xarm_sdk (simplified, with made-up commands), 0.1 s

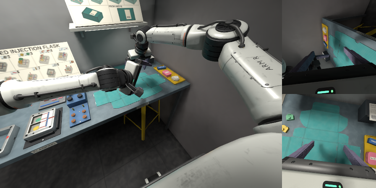R 717 -225 911, 43 5 -90, 11 -99 0, 128. L 538 -212 962, 53 -71 -47, -18 45 -88, 128. Base. Head -22 44. Camera 146 -31 1250, 67 -27 -69, -38 -93 0
right.set_servo_cartesian([716.9, -225.1, 911.3, -179.9, -25.5, 6.0])
right.set_gripper_position(850)
left.set_servo_cartesian([537.5, -211.8, 961.9, -118.2, 6.2, -146.6])
left.set_gripper_position(850)
base.move(0.0, 0.0, 0.0)
head.move(-22.3, 43.9)

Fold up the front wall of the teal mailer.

right.set_servo_cartesian([717.1, -224.9, 911.9, -179.9, -25.5, 6.0])
left.set_servo_cartesian([542.6, -191.2, 952.9, -125.6, -2.9, -131.5])
base.move(0.1, 0.0, 0.0)
